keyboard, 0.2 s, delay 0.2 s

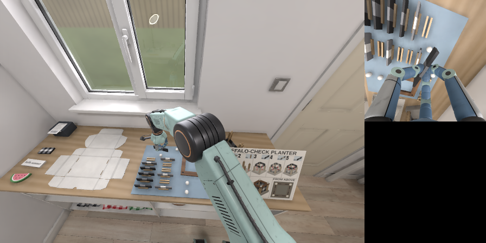R -137 654 452, -1 100 1, 28 -1 96, 0, tips 0 -11 146, 5 5 145, -5 5 144. Base. Camera 790, 0 69 73, 100 0 0

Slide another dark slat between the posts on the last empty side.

> d46 r9 w5 e6 z51
